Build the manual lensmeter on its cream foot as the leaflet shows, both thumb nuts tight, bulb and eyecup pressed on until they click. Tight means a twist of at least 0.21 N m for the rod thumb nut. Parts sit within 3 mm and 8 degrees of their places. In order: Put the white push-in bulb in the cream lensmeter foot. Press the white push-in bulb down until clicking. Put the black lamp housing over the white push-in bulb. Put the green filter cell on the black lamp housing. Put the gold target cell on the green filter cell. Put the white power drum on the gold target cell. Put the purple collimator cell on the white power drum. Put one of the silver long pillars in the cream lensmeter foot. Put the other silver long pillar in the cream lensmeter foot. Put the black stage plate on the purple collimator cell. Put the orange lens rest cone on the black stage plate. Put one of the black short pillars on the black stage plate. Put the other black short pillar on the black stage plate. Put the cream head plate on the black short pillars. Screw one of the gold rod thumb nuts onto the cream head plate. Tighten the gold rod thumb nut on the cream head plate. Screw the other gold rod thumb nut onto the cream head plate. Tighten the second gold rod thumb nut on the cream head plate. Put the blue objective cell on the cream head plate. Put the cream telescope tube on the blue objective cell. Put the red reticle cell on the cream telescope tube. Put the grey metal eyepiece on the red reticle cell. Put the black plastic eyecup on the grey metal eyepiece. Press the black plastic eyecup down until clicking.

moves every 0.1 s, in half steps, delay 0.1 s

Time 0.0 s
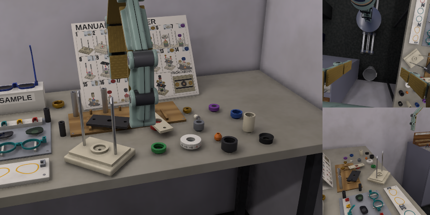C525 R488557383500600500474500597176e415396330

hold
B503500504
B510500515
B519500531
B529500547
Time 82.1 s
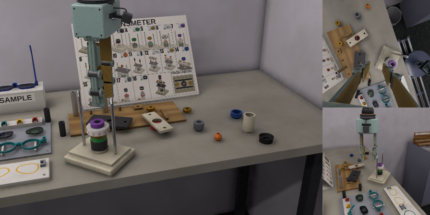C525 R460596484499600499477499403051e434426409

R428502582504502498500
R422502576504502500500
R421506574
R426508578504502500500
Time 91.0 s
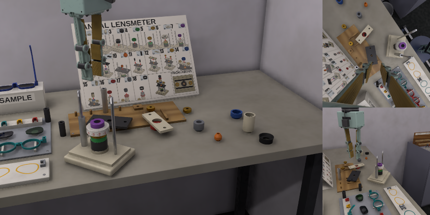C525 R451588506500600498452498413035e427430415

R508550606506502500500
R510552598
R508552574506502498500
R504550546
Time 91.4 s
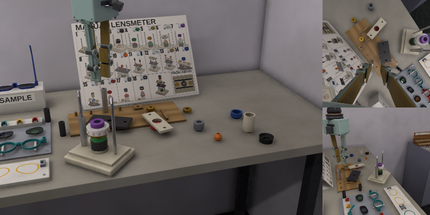C525 R453598527499600498451498413035e429448430

R500530520
hold
hold
hold
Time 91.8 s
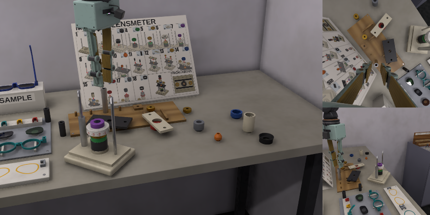C525 R453603531500600499450499413035e429455435

R500522500
R500542500
R498552502
R498542502
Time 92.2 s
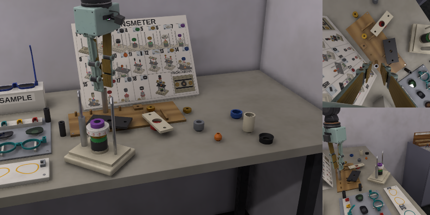C525 R453609531500600500450500413035e430456436

R500522500
hold
hold
hold
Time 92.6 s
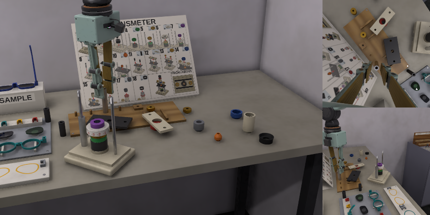C525 R453613531500600500450500413035e430459438

R500500500500500502465
hold
R500500500
hold
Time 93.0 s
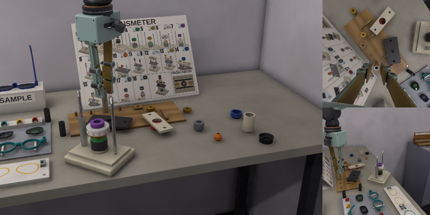C525 R453613531500600500450500413027e430459438

hold
hold
hold
hold
R500472498
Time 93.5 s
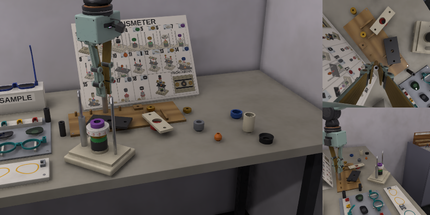C525 R453613531500600500450500413017e430459438

R501446490
R509428459
R515434431
R519438410498498500500
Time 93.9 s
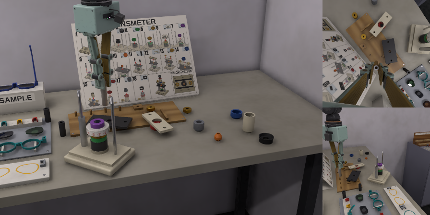C525 R453604528500600501450501413017e430452433

R521440406
R521444406
R521442408
R523440408494498500500
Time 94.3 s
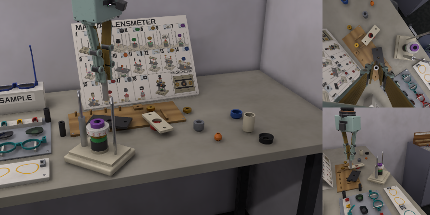C525 R458591509500600502451502413017e431434418

R523440408
R523438410494498500500
R523438410
R521440410
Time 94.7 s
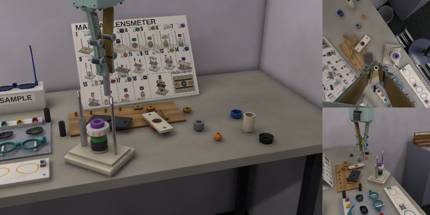C525 R462579490500600502452502412017e432419402

R523444408496498500500
R523452404
R523464406494498500500
R516486425
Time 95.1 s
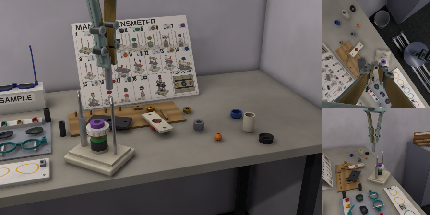C525 R467567470500600502453502412017e431407384

R512504447
R506510471
hold
hold
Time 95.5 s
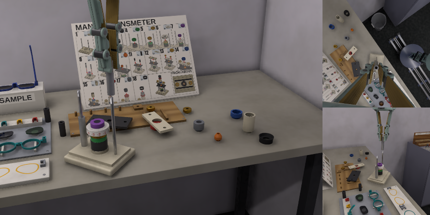C525 R469566458500600500454500411017e432403377

hold
R500506500
R500512500
R500516502
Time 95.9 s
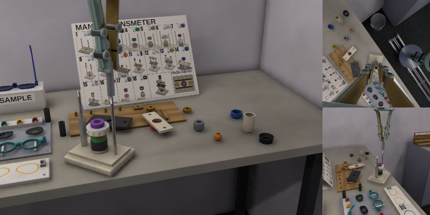C525 R469566458500600499454499411017e432404378

R500518500
R500526500
R500538500502498498500
R500554500
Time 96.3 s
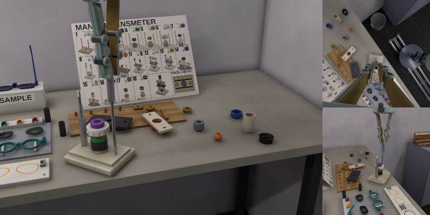C525 R469571458500600499454499411017e433405380

R500566500
R502572500
R500572500
R500570500
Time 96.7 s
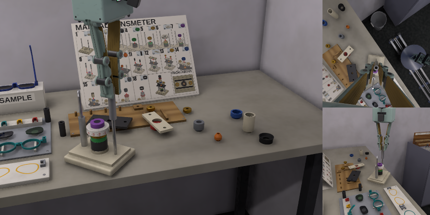C525 R470584458501600499454500411017e436410388

R500572500
R500572500
R500568500
R500556500
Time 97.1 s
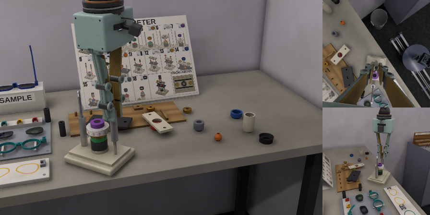C525 R469599458501600500454500411017e440418397

R500540500
R500520500
hold
hold
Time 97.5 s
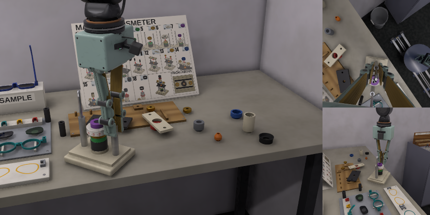C525 R469608458501600500454501411017e443423402

R500506500498500500540
R500506500498500500540
R500506500500500500540
R500500500500500500540
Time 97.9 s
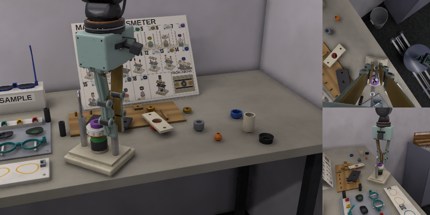C525 R470608458501600499454500411026e443423402

R500498498500500500540
R500500500500500500527
hold
hold
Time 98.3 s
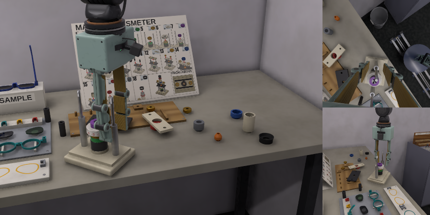C525 R470609458501600499454500411057e443423402

hold
hold
hold
hold
R500472500
